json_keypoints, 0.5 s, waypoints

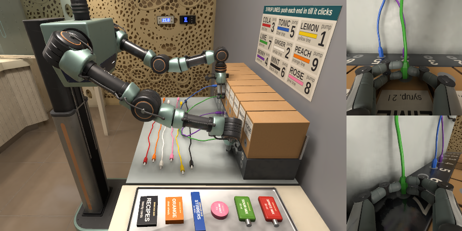R 661 -118 36, 13 72 -68, -2 69 72, 8, tips 0 -14 130, 12 11 131, -12 11 131. L 664 137 137, 5 -1 -100, 4 100 -1, 8, tips 0 14 130, 12 -11 131, -12 -11 131. Base. Camera 449 -915 592, -4 88 -47, 100 3 -3
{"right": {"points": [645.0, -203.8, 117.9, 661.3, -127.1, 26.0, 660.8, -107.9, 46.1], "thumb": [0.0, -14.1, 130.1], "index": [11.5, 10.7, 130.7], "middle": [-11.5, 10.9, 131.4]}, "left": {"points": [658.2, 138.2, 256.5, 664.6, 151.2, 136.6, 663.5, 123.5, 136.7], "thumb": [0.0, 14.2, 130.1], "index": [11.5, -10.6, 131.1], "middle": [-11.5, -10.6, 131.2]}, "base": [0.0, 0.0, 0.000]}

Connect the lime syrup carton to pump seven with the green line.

{"right": {"points": [643.8, -205.1, 117.9, 661.6, -126.1, 28.7, 661.2, -112.2, 43.2], "thumb": [0.0, 5.7, 115.9], "index": [11.5, -5.3, 120.8], "middle": [-11.5, -7.1, 120.0]}, "left": {"points": [656.4, 138.0, 256.4, 663.2, 147.1, 136.5, 662.4, 127.1, 136.6], "thumb": [0.0, -5.1, 115.8], "index": [11.5, 5.4, 120.1], "middle": [-11.5, 7.4, 120.2]}, "base": [1.4, 0.0, 0.000]}
